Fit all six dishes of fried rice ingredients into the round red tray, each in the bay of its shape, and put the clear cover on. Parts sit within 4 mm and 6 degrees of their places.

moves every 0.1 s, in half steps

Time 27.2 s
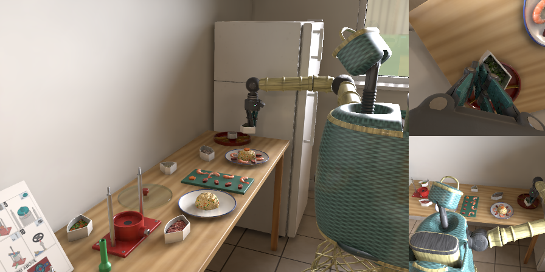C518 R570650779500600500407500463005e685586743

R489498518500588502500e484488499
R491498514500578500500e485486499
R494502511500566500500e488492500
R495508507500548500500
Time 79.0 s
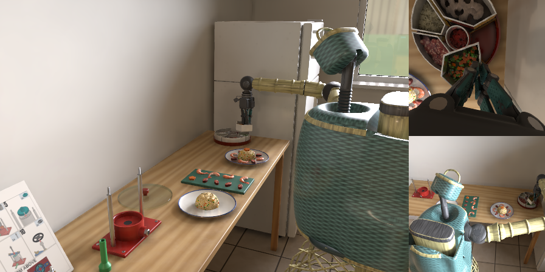C518 R562650794500600499571500570005e675596746

R466496576502480502500
R471498561502484500500
R479500547502488502500
R486506529502492502500
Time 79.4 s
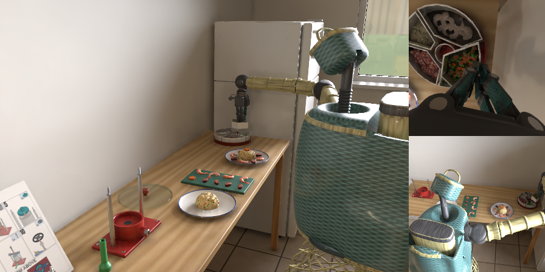C518 R556651807500600500563500578005e663594748

R491512516502494500500
R497512507
R500508502
hold
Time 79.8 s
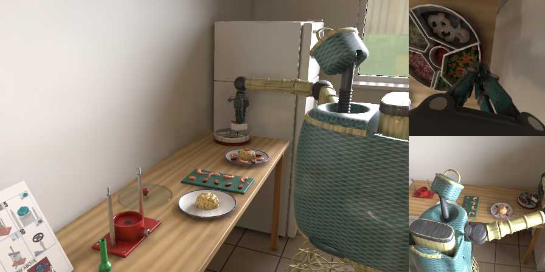C518 R556653809500600500561500579005e660595748

hold
hold
R502496498
hold
R504496497
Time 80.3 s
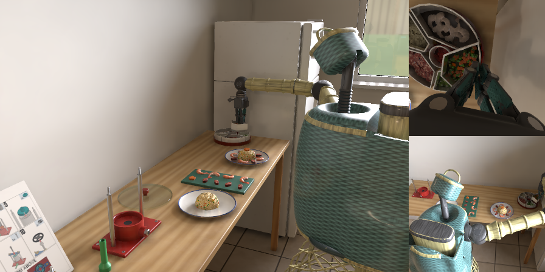C518 R556653809500600500561500579005e661595748

hold
hold
hold
R504500499498502500500
R508504500
